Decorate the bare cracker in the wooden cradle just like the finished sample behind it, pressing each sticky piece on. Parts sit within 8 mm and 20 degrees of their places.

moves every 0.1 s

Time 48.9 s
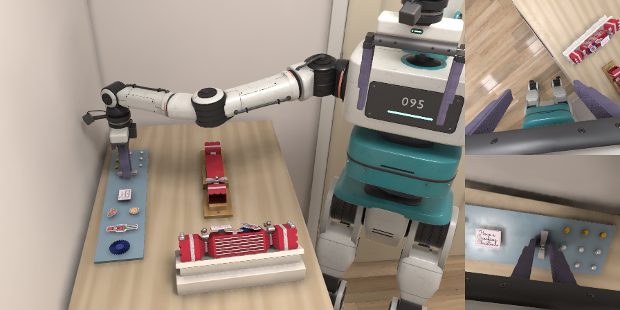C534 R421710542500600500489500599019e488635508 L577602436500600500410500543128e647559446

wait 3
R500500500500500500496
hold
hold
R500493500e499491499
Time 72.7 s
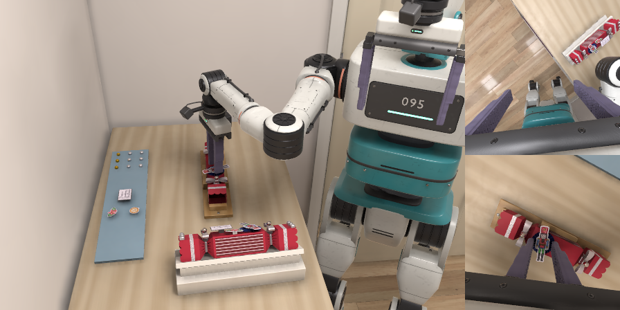C534 R490694527500600500461500592037e529629463 L577602436500600500410500543128e647559446

hold
hold
hold
hold
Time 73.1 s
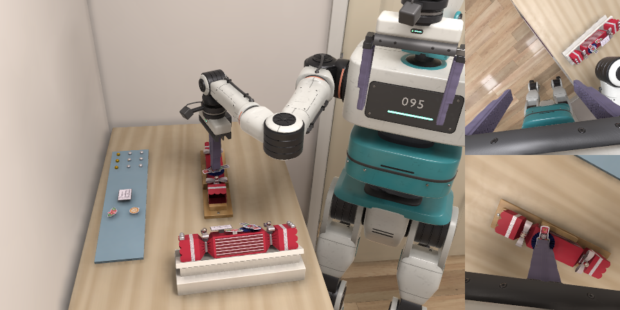C534 R490694527500600500461500592000e529629463 L577602436500600500410500543128e647559446

R499503500
R499505500
R500505500
R500503500
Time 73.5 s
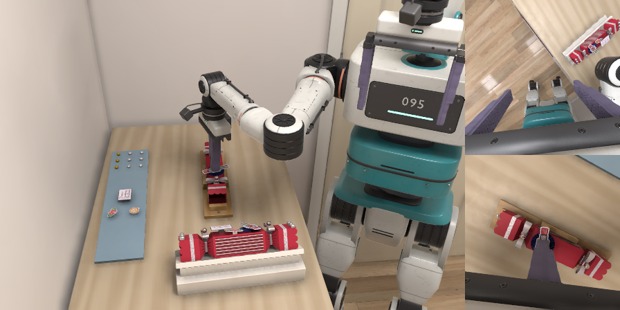C534 R489696527500600500461500592000e529629463 L577602436500600500410500543128e647559446

R500504500
hold
hold
hold
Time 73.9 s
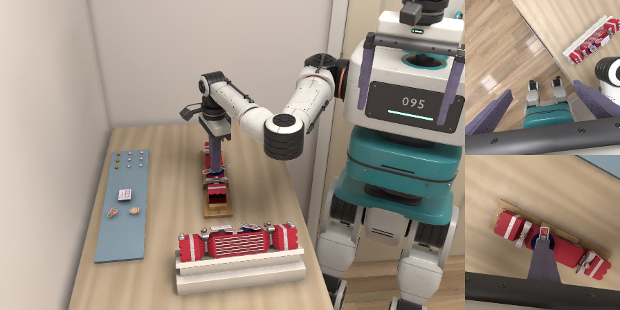C534 R489696527500600500461500592000e529629463 L578602436500600500410500543128e647559446

hold
R500495500
R498487500500502500540
R488482496500509500500
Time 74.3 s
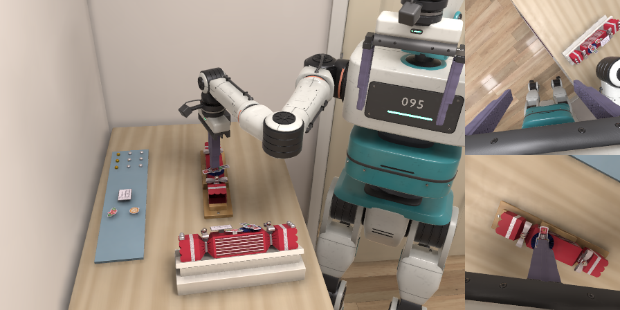C534 R488692527500600500464500593000e528628463 L577602436500600500410500543128e647560446

R476482490500517500500
R464492485500523500500
R457503482499526500500
R454508481499529500500
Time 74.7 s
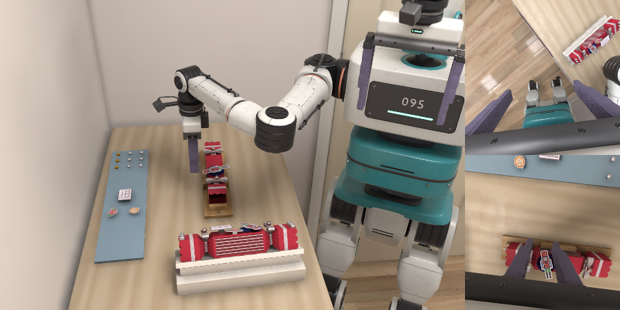C534 R472690520501600500498500600040e524626465 L577602436500600500410500543128e647559446

R454508480500532501500
R453508480500534501500
R453508480499535501500
R453508481499536501500
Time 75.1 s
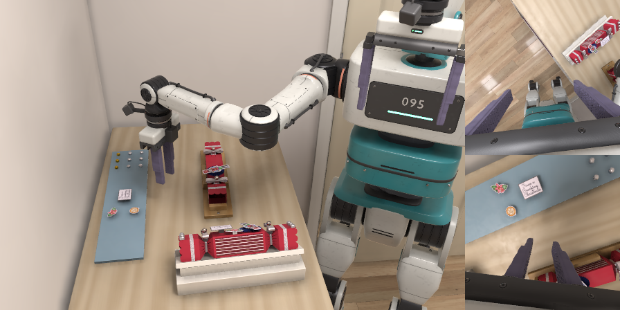C534 R452693512501600500548499588040e516627470 L577602436500600500410500543128e648559446

R453508480499536501500
R453508480499536501500
R454508481500535501500
R458509483500532502500
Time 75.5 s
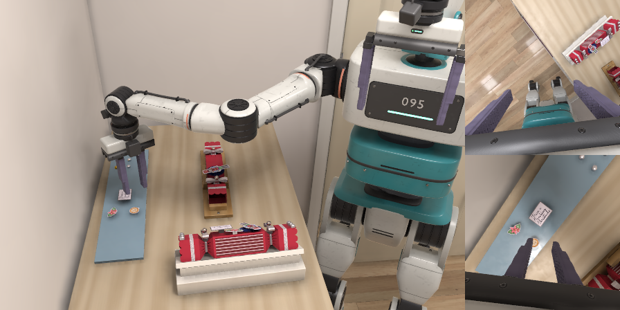C534 R433696504502600501586498552040e505629479 L577602436500600500410500543128e648559446

R462511484499530502500
R469512487499527502500
R476512490499523501500
R482510492499516501500
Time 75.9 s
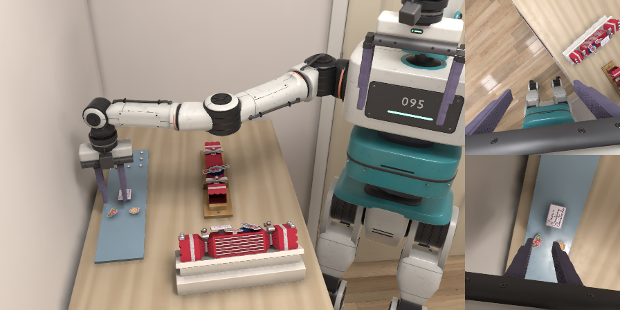C534 R421701499501600501599499517040e496631491 L577602436500600500410500543128e648559446

R487507495499509501500
R493504498499504501500
R498501499
hold
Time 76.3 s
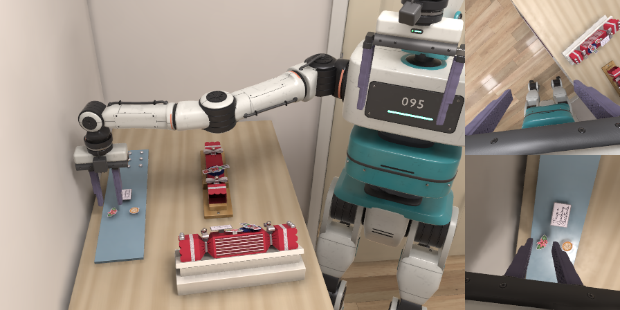C534 R418703498500600500599500511040e493631495 L577602436500600500410500543128e647559446

hold
R500505501
R500511501
R500516500
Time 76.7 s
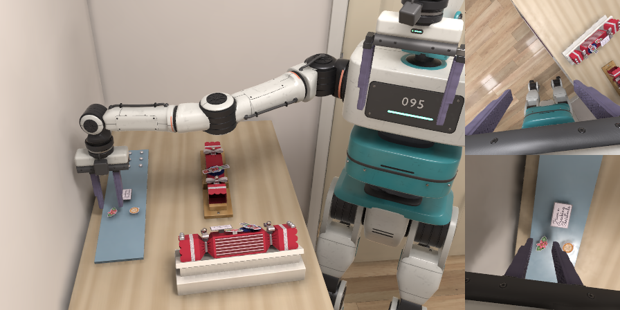C534 R418706498500600500599500511040e493633495 L577602436500600500410500543128e647559446

R500517500
R500514501
R500509501e500500501
R500504500e500498500
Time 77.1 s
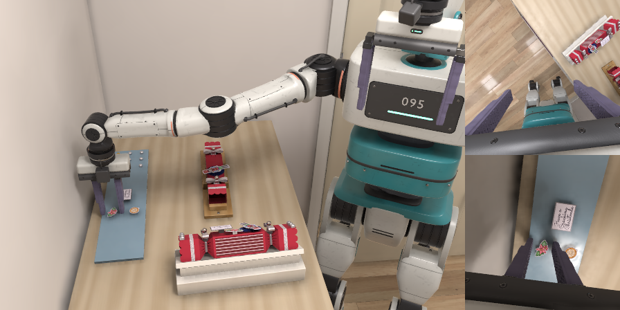C534 R418711498500600500599500511040e493635496 L577602436500600500410500543128e647559446

R500501499
hold
R500500500500500500482
hold
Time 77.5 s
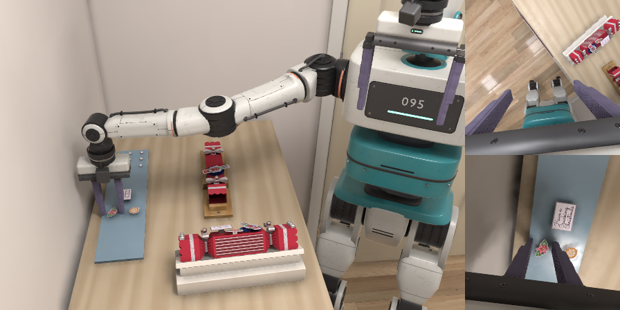C534 R418711498500600500599500511040e493635496 L577602436500600500410500543128e647559446

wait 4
R500500500500500500495
hold
hold
R500492500
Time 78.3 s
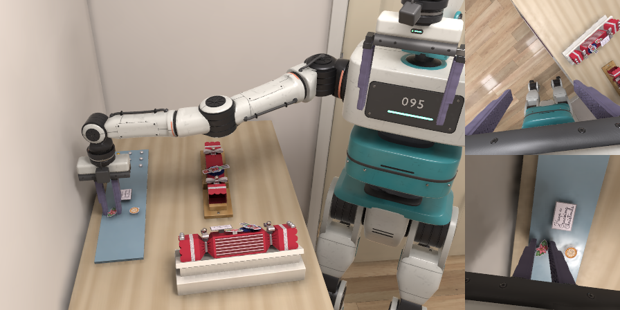C534 R418711498500600500599500511025e493635496 L577602436500600500410500543128e647559446

R501482501
R504470502
R509463505
R522466513
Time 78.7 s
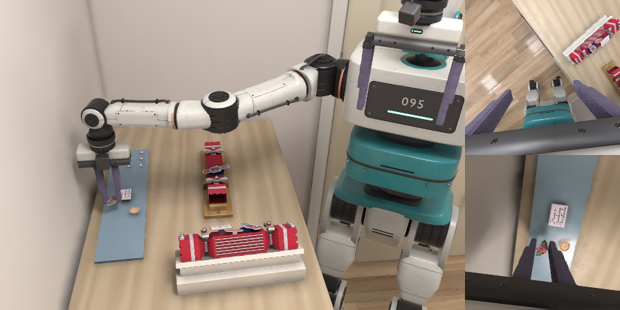C534 R420700499500600500599500511025e495629492 L577602436500600500410500543128e647559446

R534475521e523486468
R543483526
R551490531501501499500
R555494534
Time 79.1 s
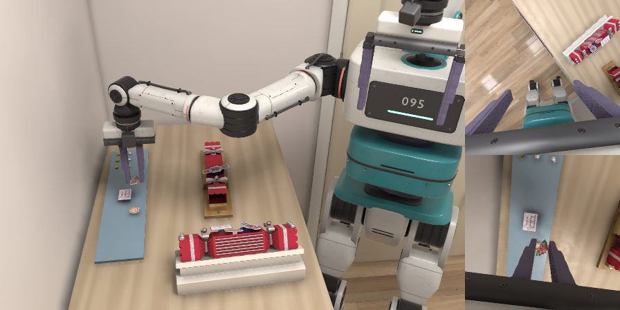C534 R438691510498600499599502511025e506625478 L577602436500600500410500543128e647559446

R556495535e521499481
R556495535501501498500e518497486
R556495535e513498490
R554496534e510499492
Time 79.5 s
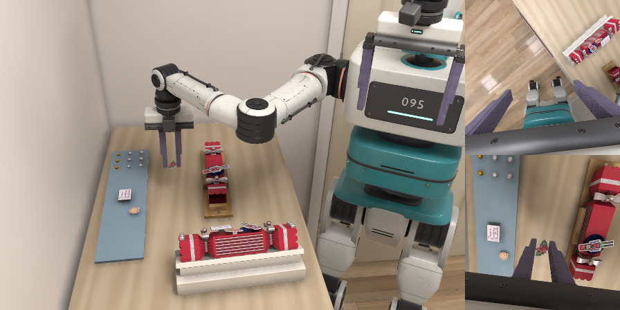C534 R462688524498600499600502509025e515624471 L577602436500600500410500543128e647560446

R550496532e505498497
R544500528501501498500e502500498
R536506522
R524514515
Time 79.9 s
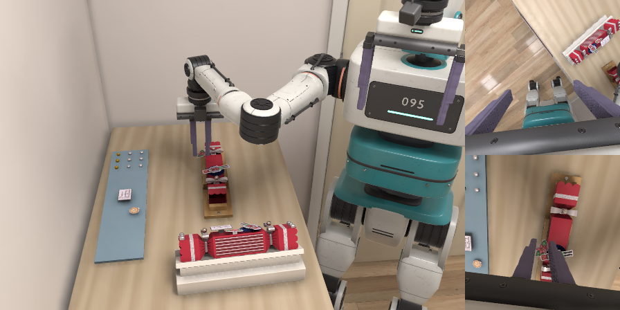C534 R481688536499600499600501509025e516624470 L577602436500600500410500543128e647559446

R512522508
R503522503
R500517501
R500510501
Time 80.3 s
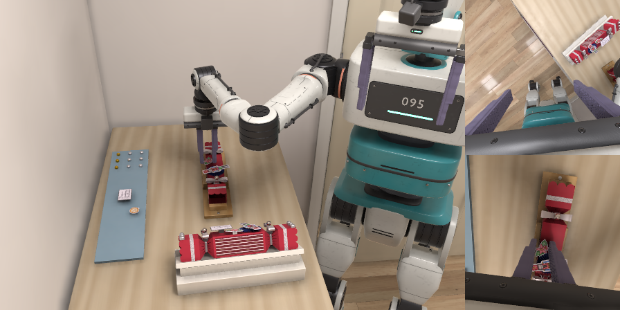C534 R484697538500600500600500509025e516628470 L577602436500600500410500543128e647559446

hold
hold
hold
R500501500500500500510
R500501500500500500508
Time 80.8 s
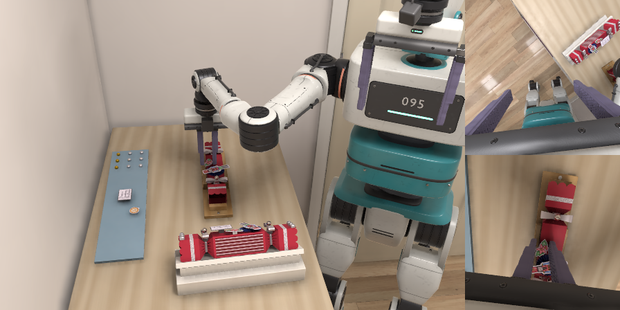C534 R484698538500600500600500509025e516629470 L577602436500600500410500543128e647559446

hold
hold
hold
hold
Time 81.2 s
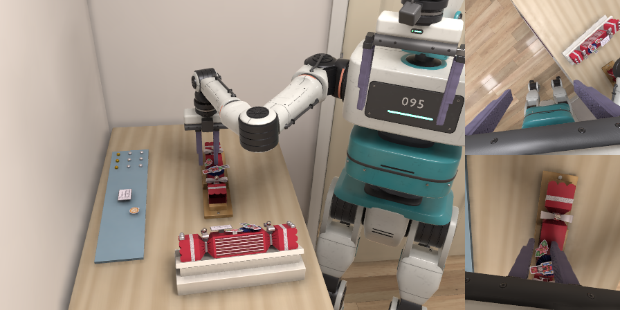C534 R484698538500600500600500509033e516629470 L577602436500600500410500543128e647559446

hold
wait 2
R500494498
R500490496500500500467
R500492497
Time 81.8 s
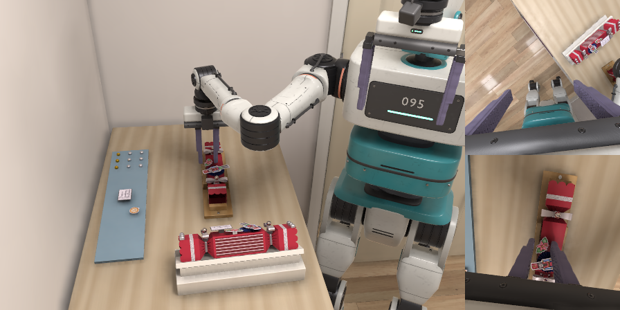C534 R484695537500600500600500509033e516628469 L577602436500600500410500543128e647559446

hold
R500500500
hold
hold
hold
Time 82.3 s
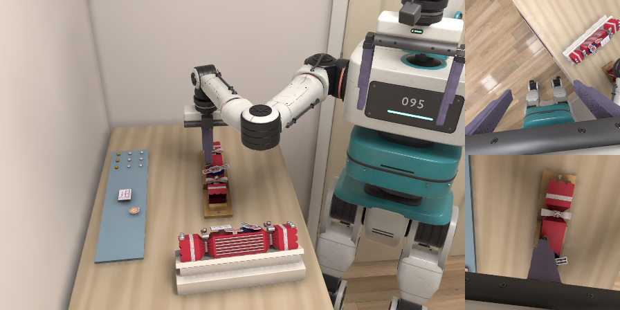C534 R484695537500600500600500509000e517627469 L577602436500600500410500543128e647559446

R500503500
R500505500
R500505500
R500503500
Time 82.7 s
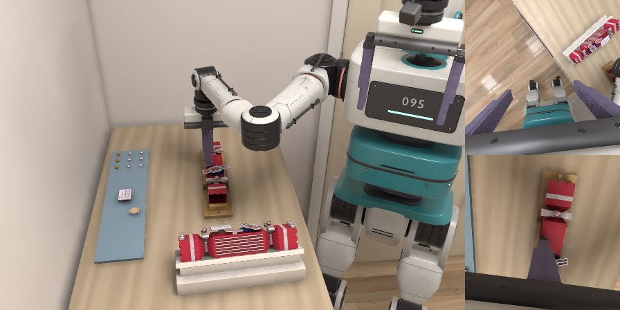C534 R484696537500600500600500509000e517628469 L578602436500600500410500543128e647559446

hold
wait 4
R500496500
R498489499500500500540
R492481497500500500540
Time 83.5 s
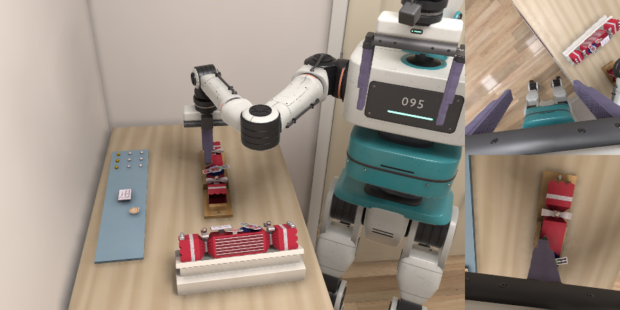C534 R484694537500600500600500509000e517627469 L577602436500600500410500543128e647559446

R483479494500500500540
R467490490500500500540
R453504485500499500540
R446511483500499500522
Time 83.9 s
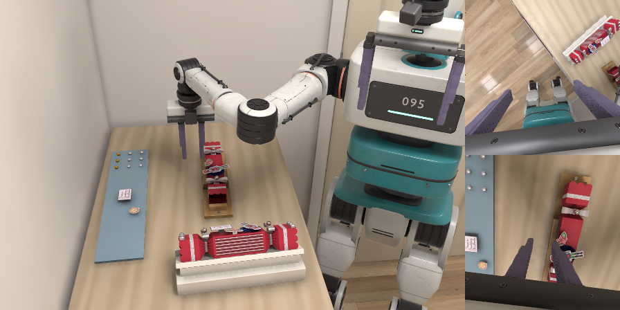C534 R470690532501600500600499509046e514625471 L577602436500600500410500543128e648559446

R445511482
R446511482
R448511482
R451510484499499501500
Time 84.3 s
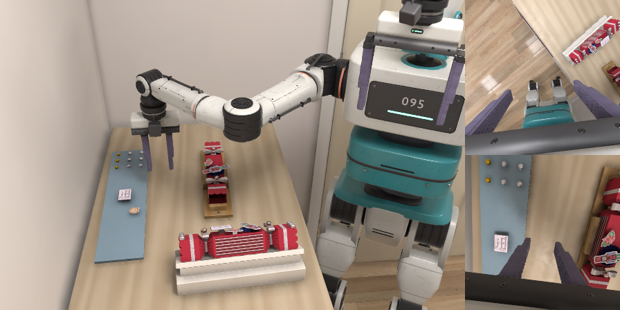C534 R447694525501600501600499510049e506627478 L577602436500600500410500543128e648559446

R456510486
R463511488499499502500
R468512490
R474511492
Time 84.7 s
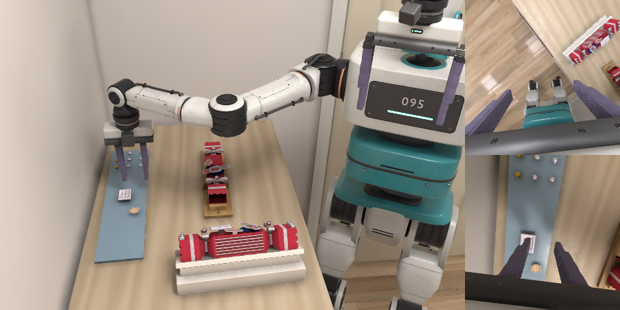C534 R431699520501600500599499511049e498629487 L577602436500600500410500543128e648559446

R480511493
R485508495500499501500
R490505497
R495503499
